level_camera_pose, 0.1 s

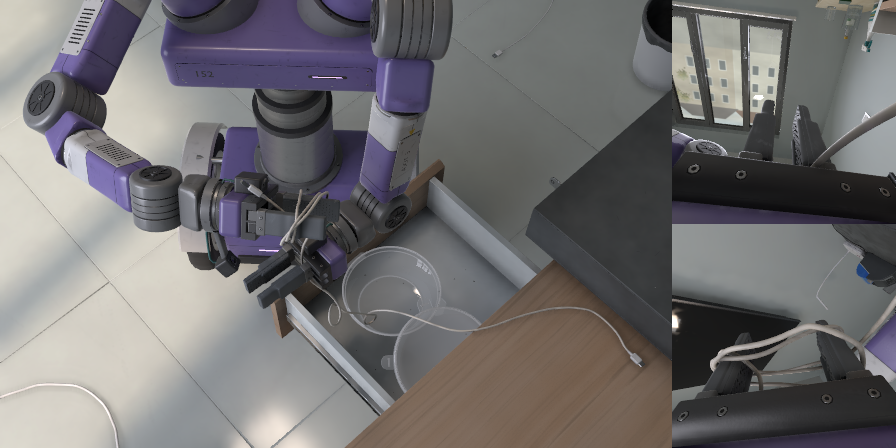R -42 984 567, 98 -8 -20, 20 67 71, 66. L -138 1145 545, -78 0 -63, 63 -8 -77, 22. Camera 1410, -2 87 49, 100 3 0
R489746392598492480520567571066 L465786386422500437563492423022

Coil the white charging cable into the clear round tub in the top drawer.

R490746396598491483519545587066 L464787381416500446553484417022
